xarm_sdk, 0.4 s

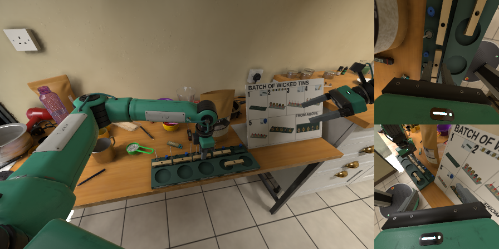R 697 -264 233, 3 77 -64, 100 -4 0, 100. L 545 89 43, 0 0 -100, -87 -49 0, 24. Base. Head 18 38. Camera 138 26 522, 75 24 -62, 31 -95 0
right.set_servo_cartesian([697.0, -264.4, 233.0, -179.6, -50.3, 87.3])
right.set_gripper_position(773)
left.set_servo_cartesian([545.0, 88.8, 42.7, 179.8, -0.2, -60.6])
left.set_gripper_position(187)
base.move(0.0, 0.0, 0.0)
head.move(17.9, 37.9)

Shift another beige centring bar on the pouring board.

right.set_servo_cartesian([697.0, -264.4, 232.9, -179.6, -50.3, 87.3])
left.set_servo_cartesian([546.9, 54.2, 106.5, 179.9, -0.2, -60.6])
head.move(17.8, 38.0)
